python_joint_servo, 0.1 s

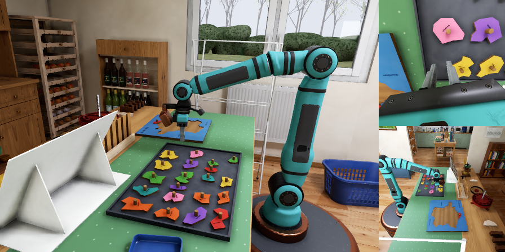R joints -2 -7 118 0 70 -6, 562 20 83, 0 -1 -100, -14 99 -1, 24. Camera 349 1089 527, 16 -93 -33, -98 -18 4
arm.servo_j([-0.042, -0.128, 2.052, -0.008, 1.217, -0.100])
arm.gripper.move(0.024)

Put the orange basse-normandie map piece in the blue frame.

arm.servo_j([-0.164, -0.180, 2.100, 0.001, 1.223, -0.017])
